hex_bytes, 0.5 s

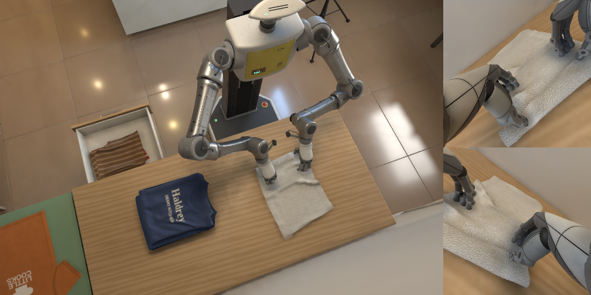R 250 1634 424, 7 100 5, 42 2 -91, 20, tips 16 32 134, 25 68 136, 6 69 135, -12 70 131. L 404 1639 500, -9 100 0, -25 -2 97, 75, tips 11 -5 134, 25 -96 135, 7 -97 135, -11 -91 131. Base. Camera 2459, 0 94 33, 100 0 0

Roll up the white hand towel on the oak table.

7F77DA8587A08027F8BF27F97D18018008397F48008377FF80082A800800800800800800800474800800800800800800800800800800800800800800800
